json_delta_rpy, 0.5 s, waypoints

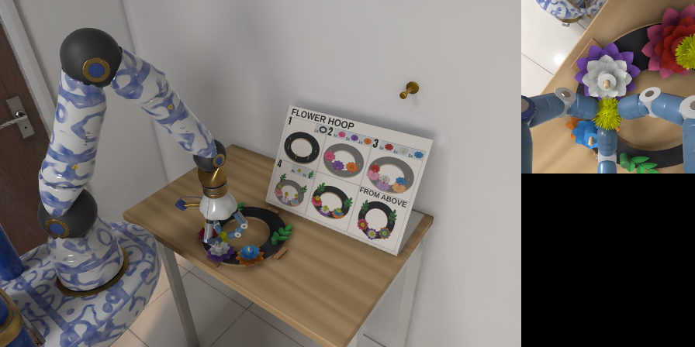R 340 -137 63, 0 1 -100, 99 17 0, 20, tips 0 -18 132, 16 9 132, -16 8 132. Base. Camera -163 -756 777, 61 57 -56, 64 -77 -8

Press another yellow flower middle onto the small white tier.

{"arm": {"position": {"x": -10.2, "y": 10.9, "z": -15.9}, "rotation": {"roll": 0.0, "pitch": 0.1, "yaw": 0.0}, "grip": 0.04, "thumb": {"thumb_x": 0.0, "thumb_y": 13.5, "thumb_z": -9.5}, "index": {"index_x": -18.0, "index_y": -12.0, "index_z": -15.0}, "middle": {"middle_x": 18.5, "middle_y": -10.0, "middle_z": -14.5}}, "base": {"forward": 0.1, "left": 0.0, "turn_left": 0.0}}
